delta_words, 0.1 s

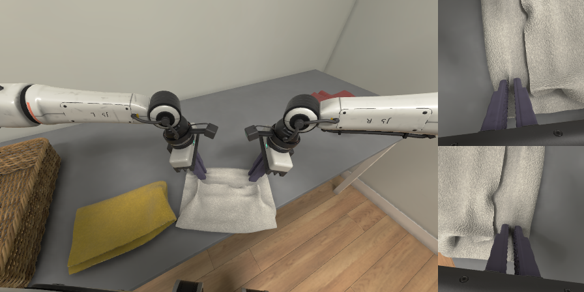R 111 433 288, -21 97 8, 3 -7 100, 10. L -56 433 296, 21 98 6, -3 7 -100, 11. Base. Head 6 46. Camera 1235, 0 72 70, 100 0 0

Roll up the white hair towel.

R right 2 down 3 away 3 tipaway 0 close 3 L left 1 down 3 away 3 tipaway 0 close 4 B500500500
